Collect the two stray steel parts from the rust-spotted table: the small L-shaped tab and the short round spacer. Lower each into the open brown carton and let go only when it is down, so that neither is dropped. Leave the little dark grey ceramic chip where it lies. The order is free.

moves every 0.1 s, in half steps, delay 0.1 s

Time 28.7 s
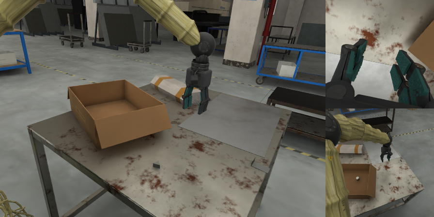C526 R540586430499600500422499563056e436463432

R591524453e569556484
R591522451e572550468
R591522447500502498500e574550460
R591522447e573552456
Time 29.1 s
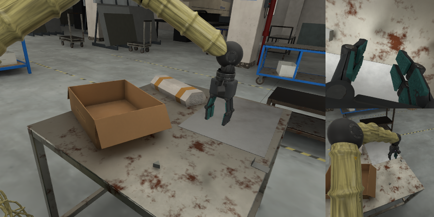C526 R561591419499600500423499563056e453476428

R591522451e571556452
R589524453e569562450
R585534453e567570450
R579546457500502498500e560584463
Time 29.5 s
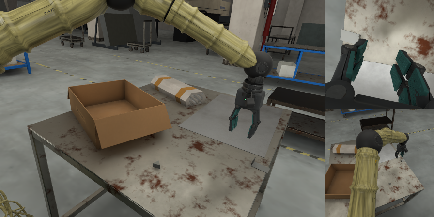C526 R581596408499600500423499564056e469489417

R558560469e545586485
R535568484e529570492
R514556495
R504538498
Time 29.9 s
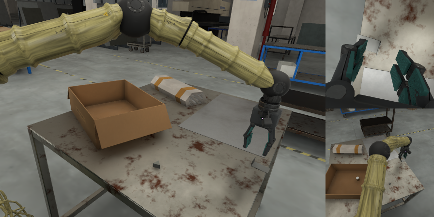C526 R593610401499600499424500564056e480507412

R498520500
R498506502
hold
hold
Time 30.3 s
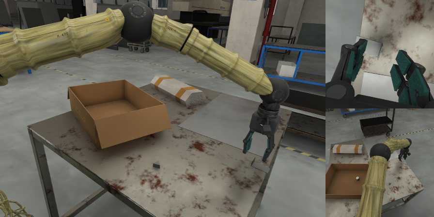C526 R593614401500600500424500564056e482511411

hold
hold
R498498502
R496498502
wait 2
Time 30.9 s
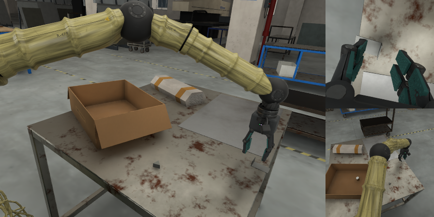C526 R593614401500600500424500564056e481511412

hold
R500520502
R502542504502502498500
R502544504
R502530502500500500500
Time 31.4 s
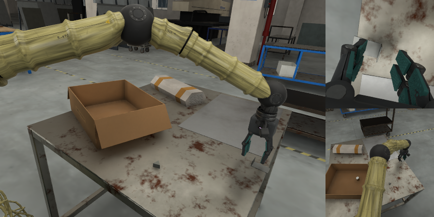C526 R593619402500600500424500565056e482514412

R498514500
hold
hold
hold
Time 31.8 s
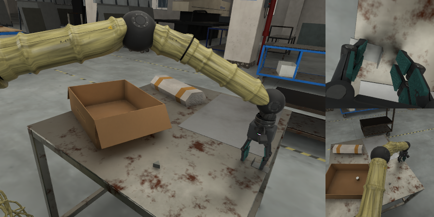C526 R593623402500600500424500565056e483517412

hold
R498498502500500500460
R498498502500500500460
R500498500500500500460
R500498500500500500460
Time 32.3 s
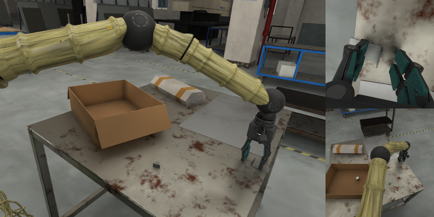C526 R593623402500600500424500565042e483517412

R498498500500500500483
hold
hold
hold
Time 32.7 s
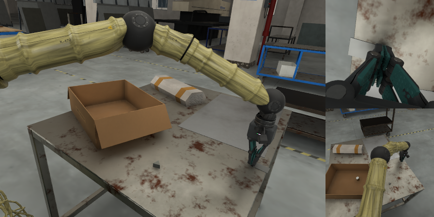C526 R593623402500600500424500565001e483517412

Re501490490
Re505486482
Re505484478
R500496500e506482474
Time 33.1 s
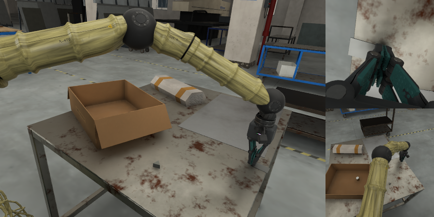C526 R593623402500600500424500565001e484516410

R498480502e499476484
R494458504e490466497
R483438509e482452507
R473424516
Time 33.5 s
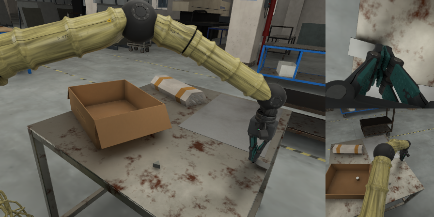C526 R593618402500600501424500565001e483510407

R454424529500498500500
R438434540498496500500
R425448552498494500500e439424545
R417458555498492502500e435428542
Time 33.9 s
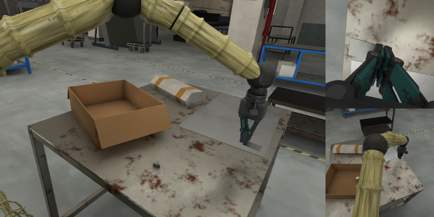C526 R582603410501600501423500563001e474495413

R415464555500492502500e435436542
R414466557500492502500e433442542
R414466557500492502500e432446540
R417466555498492502500e432450536
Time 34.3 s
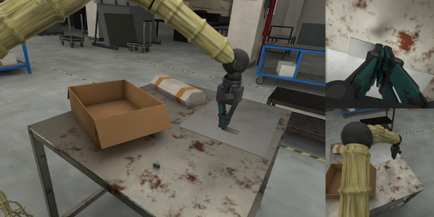C526 R563595422501600501419500558001e459479422

R417468555498492502500e430452534
R414468557500492502500e428456534
R414470559500492502500e426460532
R414472557500492500500e426462530
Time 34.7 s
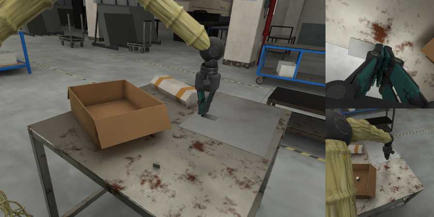C526 R545588434501600500416500553001e443468430

R412476559500492502500e426466528
R412480559500492502500e428472528
R414484559500492502500e426474526
R412488559500492502500e428478524
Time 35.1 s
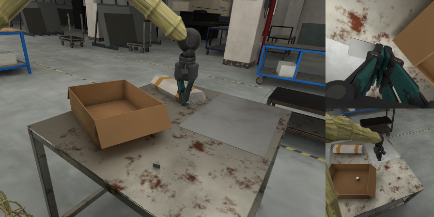C526 R525583447501600500412500548001e426460436

R412490559500492502500e426480524
R412492559500492500500e426484524
R412496559500492500500e429488522
R412500559500492502500e431492520
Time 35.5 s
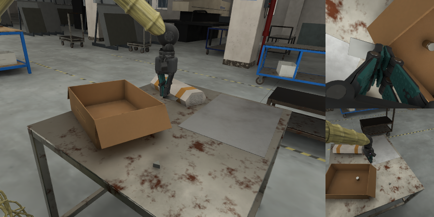C526 R506581460501600500410501543001e410456442

R414500557500492502500e442484507
R412500557500492502500e461468482
R412500557500492502500e480458461
R414502557502492502500e484466465
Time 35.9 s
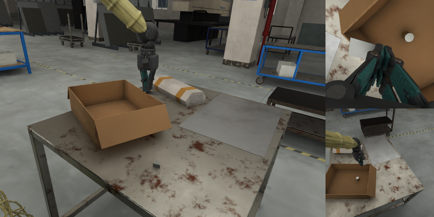C526 R487581473501600500407501537001e396452443

R414508559502492500500e483476475
R414516559500492500500e489482483
R416528557500492502500e496492492
R423542552502492502500e504502502
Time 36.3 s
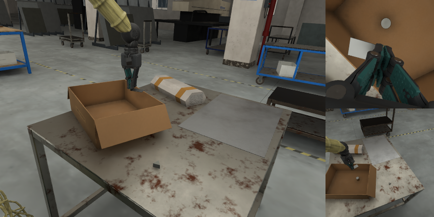C526 R467584486501600500405501531001e392446437

R429558546502492502500e509514513
R439570543500492500500e508526529
R452582533500492500500e512538539
R462592526502492500500e519546543
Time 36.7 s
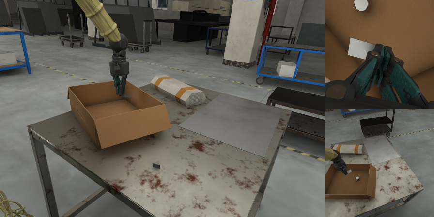C526 R453598495500600499403501525001e393449441

R477588515502494500500
R488578507502496500500
R494562504e506540534
R498544502500498500500
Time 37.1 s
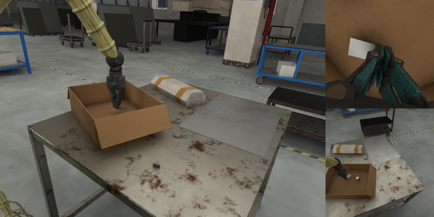C526 R448616498500600500402500521001e397460450

R500522500
R500506498
hold
hold
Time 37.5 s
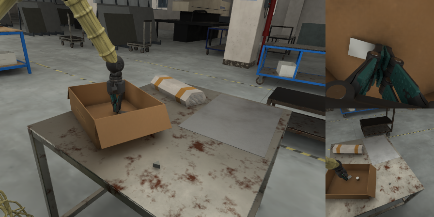C526 R448621498500600500402500520001e397464454

hold
hold
hold
R500500498
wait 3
R500502500
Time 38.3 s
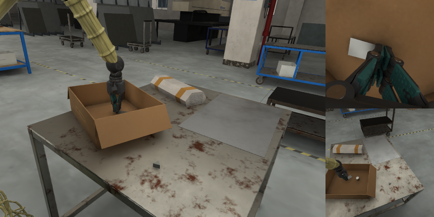C526 R448621498500600500402500520001e397464454

R500506500
R500510500
R500510500
R500500500
